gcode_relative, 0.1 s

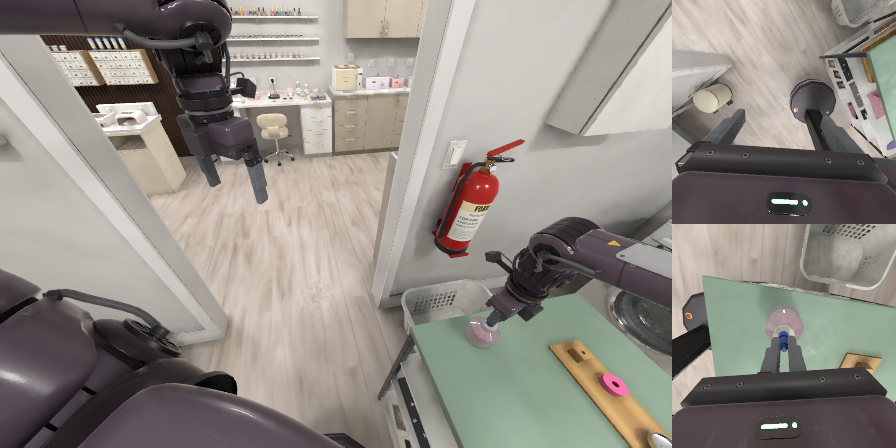R 556 -193 977, 0 -1 -100, 79 -61 1, 11. L 357 367 1311, 0 0 -100, 0 -100 0, 110. Base. Camera 130 40 1533, 66 35 -66, 47 -88 0

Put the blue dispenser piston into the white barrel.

T1 G91 G1 X0.1 Y0.0 Z-2.5 A0.0 B0.0 C0.0 S0.0
